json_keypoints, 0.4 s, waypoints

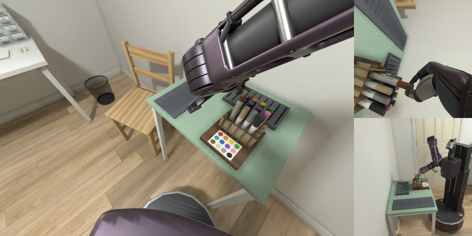R 424 -78 191, 20 -77 -61, 97 24 2, 5, tips 13 27 104, 13 51 105, 6 37 55, -8 36 48, -18 35 44. Base. Camera 122 20 410, 59 17 -79, 28 -96 0
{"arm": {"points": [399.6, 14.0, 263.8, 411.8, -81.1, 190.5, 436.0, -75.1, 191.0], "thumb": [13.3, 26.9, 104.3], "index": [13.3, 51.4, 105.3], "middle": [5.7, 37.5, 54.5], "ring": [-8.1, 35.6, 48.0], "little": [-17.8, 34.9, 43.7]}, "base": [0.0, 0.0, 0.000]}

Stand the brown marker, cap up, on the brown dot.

{"arm": {"points": [399.8, 14.0, 255.7, 414.4, -80.5, 182.5, 433.8, -75.6, 182.9], "thumb": [13.9, 32.4, 103.0], "index": [14.1, 45.6, 103.8], "middle": [5.7, 37.5, 54.7], "ring": [-8.3, 35.9, 47.4], "little": [-18.1, 35.1, 43.7]}, "base": [0.1, 0.2, 0.000]}
